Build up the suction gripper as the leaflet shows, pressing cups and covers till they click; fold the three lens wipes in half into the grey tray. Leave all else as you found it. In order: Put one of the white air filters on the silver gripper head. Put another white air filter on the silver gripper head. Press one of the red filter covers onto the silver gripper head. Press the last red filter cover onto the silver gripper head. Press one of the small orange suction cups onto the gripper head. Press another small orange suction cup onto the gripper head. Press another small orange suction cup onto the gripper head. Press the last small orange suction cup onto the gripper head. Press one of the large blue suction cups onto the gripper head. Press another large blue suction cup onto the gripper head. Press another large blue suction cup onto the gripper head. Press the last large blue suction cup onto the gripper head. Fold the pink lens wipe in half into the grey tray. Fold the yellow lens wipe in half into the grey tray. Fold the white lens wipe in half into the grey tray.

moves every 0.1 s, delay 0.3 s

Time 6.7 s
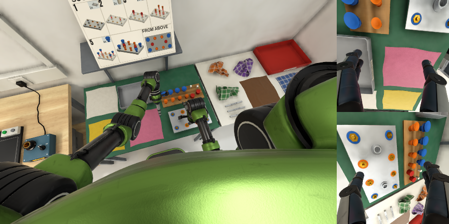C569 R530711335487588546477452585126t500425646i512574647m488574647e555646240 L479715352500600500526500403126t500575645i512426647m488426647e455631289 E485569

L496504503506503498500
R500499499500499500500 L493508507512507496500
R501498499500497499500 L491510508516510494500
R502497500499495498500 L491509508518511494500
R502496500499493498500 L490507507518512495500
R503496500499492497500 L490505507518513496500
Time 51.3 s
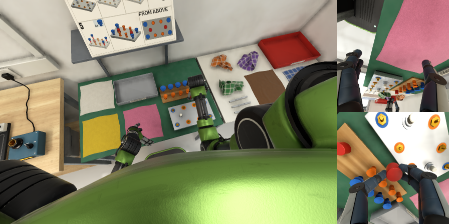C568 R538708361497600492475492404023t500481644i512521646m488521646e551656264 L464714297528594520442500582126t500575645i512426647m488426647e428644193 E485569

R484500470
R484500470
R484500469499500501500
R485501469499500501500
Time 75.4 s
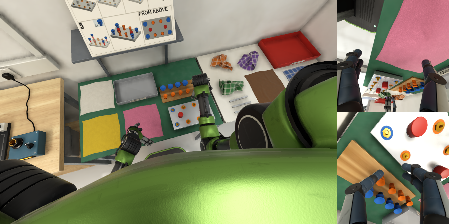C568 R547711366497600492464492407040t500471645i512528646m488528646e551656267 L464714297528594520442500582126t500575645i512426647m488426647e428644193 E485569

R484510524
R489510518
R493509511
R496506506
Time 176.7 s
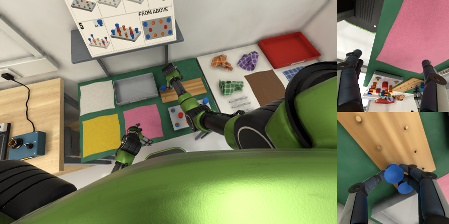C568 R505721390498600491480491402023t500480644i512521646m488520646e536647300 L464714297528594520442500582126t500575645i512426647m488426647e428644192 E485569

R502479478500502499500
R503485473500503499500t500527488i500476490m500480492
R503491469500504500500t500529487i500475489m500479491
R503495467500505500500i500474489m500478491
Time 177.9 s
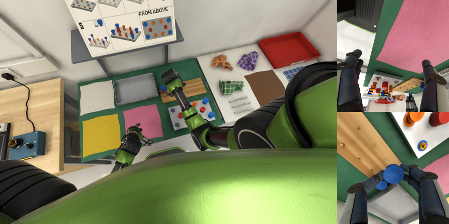C568 R507708368498600492469491405027t500478644i512523647m488521646e543654279 L464714297528594520442500582126t500575645i512426647m488426647e428644192 E485569

R504501467499505500500
R503502467499504500500
R503504468499504500500
R503508470
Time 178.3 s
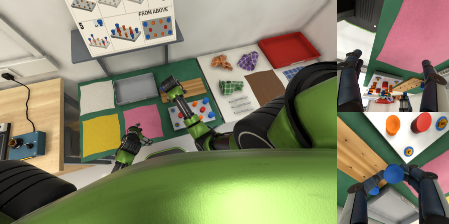C568 R508708357497600492463492407027t500478645i512523647m488522646e547655271 L464714297528594520442500582126t500575645i512426647m488426647e428644193 E485569

R503513477
R502516484
R501514492
R500511496
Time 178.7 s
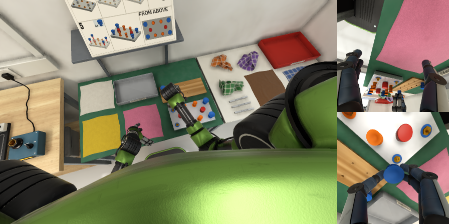C568 R509709347497600492459491409027t500478645i512523647m488522646e551656263 L464714297528594520442500582126t500575645i512426647m488426647e428644193 E485569

hold
R500503499
hold
hold
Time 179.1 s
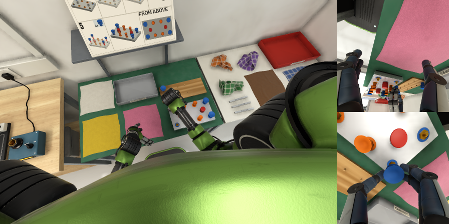C569 R515712339497600492458491409027t500478645i512523647m488522646e559653257 L470712293528594520443500582126t500575645i512426647m488426647e434642189 E485569

hold
R500500500501500500500t500529487i500471487
R500500499502500500500
hold
R500500499
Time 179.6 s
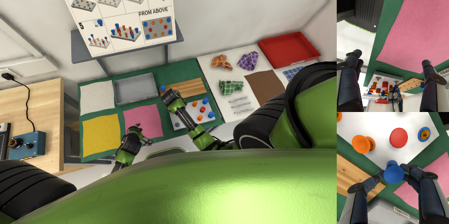C568 R509715343497600491459491409027t500478645i512523647m488522646e553656261 L464714297528594520442500582126t500575645i512426647m488426647e428644193 E485569

R500501500
R500502500
R500503500
R501503500
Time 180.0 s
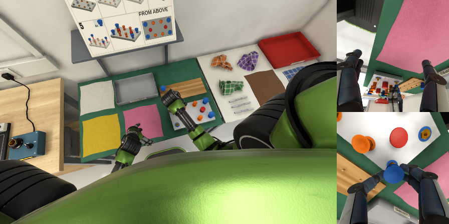C568 R509715342497600493459493409027t500477645i512523647m488522646e553656260 L464714297528594520442500582126t500575645i512426647m488426647e428644193 E485569

R501504499
R501504499
R500504499
R500504499
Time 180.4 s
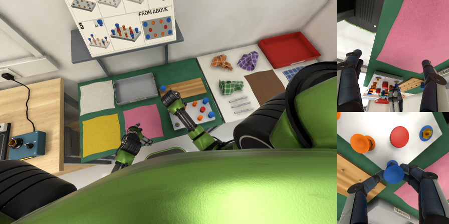C568 R509716343497600493459493409027t500477645i512523647m488522646e553656260 L464714297528594520442500582126t500575645i512426647m488426647e428644193 E485569

R500504500
R500504500
R500505500
R501505499
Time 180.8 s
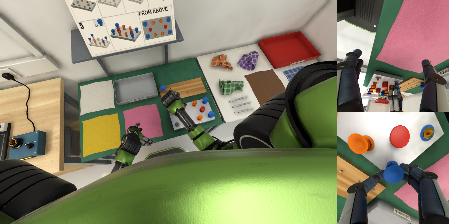C568 R509718342497600493459493409027t500477645i512523647m488522646e553656260 L464714297528594520442500582126t500575645i512426647m488426647e428644193 E485569

R501507499
R501508499
R501509499
R501510499
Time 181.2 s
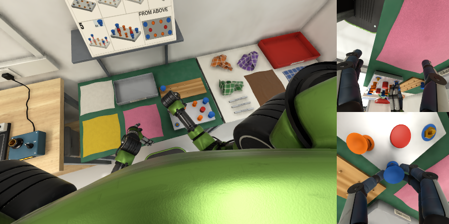C569 R515716339497600494458493409027t500478644i512523646m488522646e559653257 L470712293528594520443500582126t500575645i512426647m488426647e434642189 E485569

hold
R501510499t500530486i500473491
hold
hold
hold
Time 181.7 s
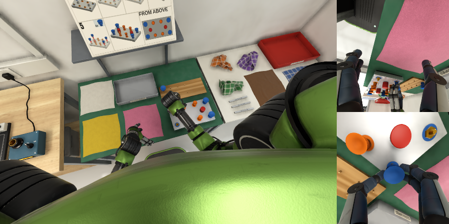C569 R515717339497600494459493409027t500478644i512523646m488522646e559653257 L470712294528594520443500582126t500575645i512426647m488426647e434642190 E485569

R500508498
R500506498
R500504498
R500503498
R500501498
R500499498
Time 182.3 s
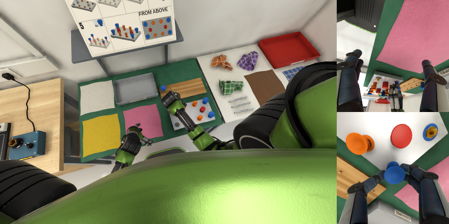C569 R515717339497600494458493409027t500479644i512524647m488523646e559654257 L470712294528594520443500582126t500575645i512426647m488426647e434642190 E485569

R500498498
R500497498
hold
hold
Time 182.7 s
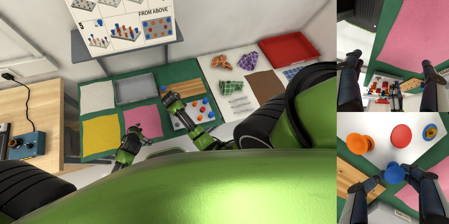C569 R515716339497600493458493409027t500479644i512524647m488523646e559653256 L470712293528594520443500582126t500575645i512426647m488426647e434642189 E485569

hold
R500497499500500500500t500515494i500485495m500487496
Rt500501500i500499500m500499500
Rt500499500i500501500m500501500
R500498499t500498500i500503500m500503500
Rt500497500i500503500m500503500
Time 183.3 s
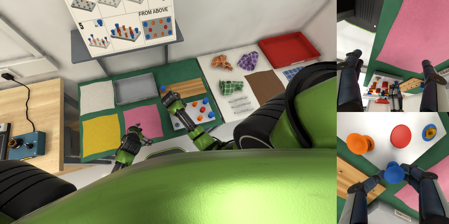C568 R509719342498600493459493409028t500478644i512524647m488523647e553656260 L464714297528594520442500582126t500575645i512426647m488426647e428644192 E485569

Rt500492500i500509499m500508499
Rt500489500m500508499
Rt500492501i500506499m500507500
hold
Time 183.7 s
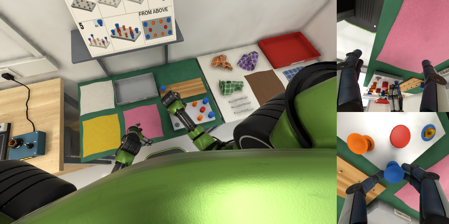C568 R509718343497600493459493409036t500474645i512527648m488526647e553656261 L464714297528594520442500582126t500575645i512426647m488426647e428644193 E485569

hold
hold
Ri500499500
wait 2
R501496499
R501492499
R501484499
R500478501
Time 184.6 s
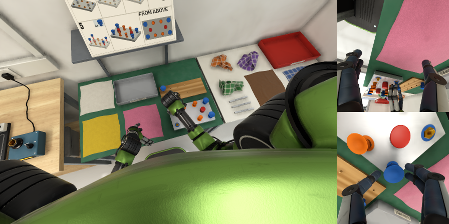C568 R509718343497600493459493409052t500465646i512534647m488534647e553656261 L464714297528594520442500582126t500575645i512426647m488426647e428644193 E485569

R496478509500497500500
R492483519500493500500
R489490528500489500500
R487494532500488500500
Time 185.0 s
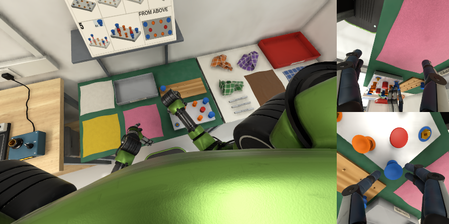C568 R509714342497600493459493409052t500465646i512534647m488534647e553656260 L464714297528594520442500582126t500575645i512426647m488426647e428644193 E485569

R486497533500487500500
R486498533500486500500
R486499533500485500500
R486499533500485501500
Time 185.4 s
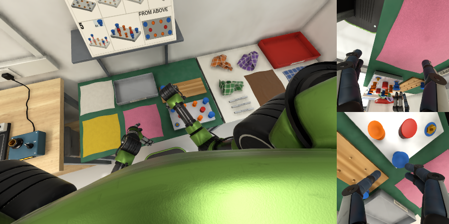C569 R512707346498600493468493406052t500465646i512534647m488534647e555653262 L470712293528594520443500582126t500575645i512426647m488426647e434642189 E485569

R486499533500486501500
R487499533500486501500
R487499533500486500500
R487500533500486500500
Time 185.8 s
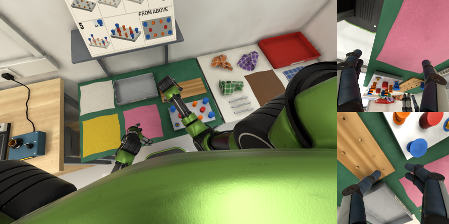C568 R501709361500600492484492402052t500465646i512534647m488534647e544655275 L464714297528594520442500582126t500575645i512426647m488426647e428644193 E485569

R487502532500487501500
R487505531500489501500
R488510528500491501500
R490513524
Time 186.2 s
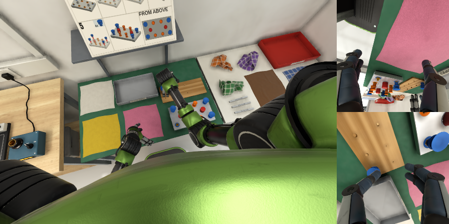C568 R496710373501600491500491400052t500465646i512534647m488534647e539652285 L464714297528594520442500582126t500575645i512426647m488426647e428644193 E485569

R494513517501497500500
R496510510
hold
R500502501
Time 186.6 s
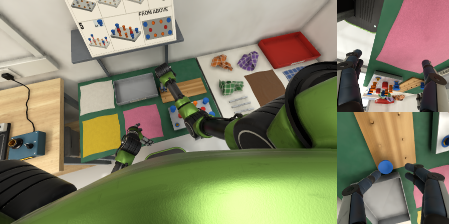C568 R492713383501600490512490401052t500465646i512534647m488534647e534649295 L464714297528594520442500582126t500575645i512426647m488426647e428644192 E485569

hold
hold
hold
R500502500
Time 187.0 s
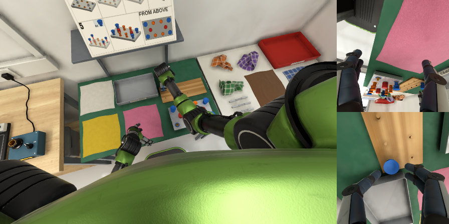C568 R491715385502600491513491401052t500465646i512534647m488534647e533648297 L464714297528594520442500582126t500575645i512426647m488426647e428644192 E485569

R500505501
R500508501
R500509501
R500511501
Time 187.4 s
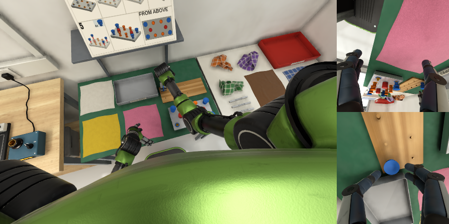C568 R491716386501600491513491401052t500465646i512534647m488534647e533648297 L464714297528594520442500582126t500575645i512426647m488426647e428644192 E485569

R500511500
R500512500
R501512499
R501511499
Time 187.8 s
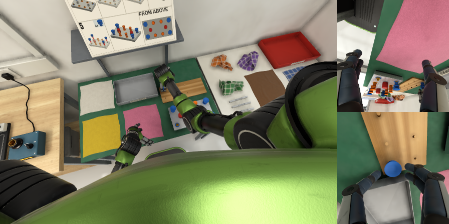C568 R491719386501600491513491401052t500465646i512534647m488534647e532647298 L464714297528594520442500582126t500575645i512426647m488426647e428644192 E485569

R501508499
R501505499
hold
hold
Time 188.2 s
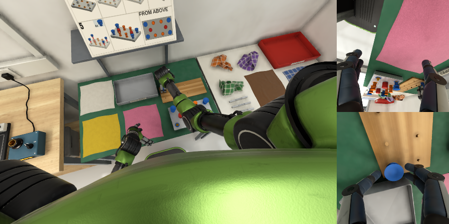C568 R491723386501600491513491401052t500465646i512534647m488534647e532646299 L464714297528594520442500582126t500575645i512426647m488426647e428644192 E485569

hold
Rt500504500i500496500m500496500
Rt500505500i500495500m500495500
Rt500505500i500495500m500495500
Rt500505500i500495500m500495500
Rt500505500i500495500m500495500
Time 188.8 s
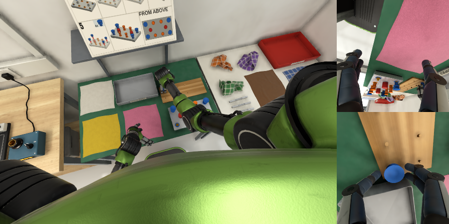C568 R491724386501600492513491401052t500465646i512534647m488534647e532646300 L464714297528594520442500582126t500575645i512426647m488426647e428644192 E485569

Rt500505500i500495500m500495500
Rt500505500i500495500m500495500
Rt500505500i500495500m500495500
Rt500500499i500499500m500495500
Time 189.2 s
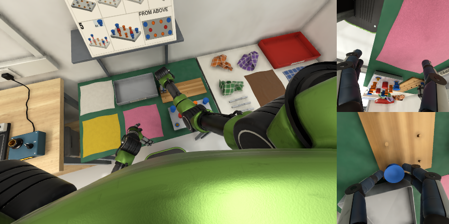C568 R491724386501600492513491401038t500472646i512527647m488527647e532646300 L464714297528594520442500582126t500575645i512426647m488426647e428644192 E485569

Rt500507498i500495499m500495499
Rt500519493i500485495m500487495
Rt500530487i500477491m500479491
Rt500530485i500475490m500476490
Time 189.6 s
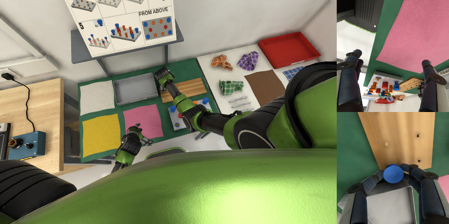C568 R491724386501600492513491401032t500474646i512524647m488523647e532646300 L464714297528594520442500582126t500575645i512426647m488426647e428644192 E485569

Rt500529486i500475490
Rt500526488m500477491
Rt500524489m500477491
hold
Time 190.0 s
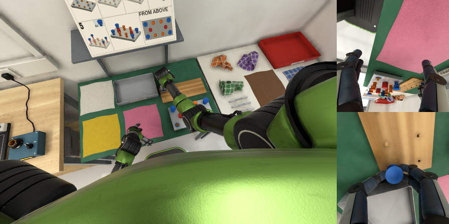C568 R491724386501600491513491401023t500481643i512521646m488521646e532646300 L464714297528594520442500582126t500575645i512426647m488426647e428644192 E485569

hold
R500497500
R500495499
R500491499
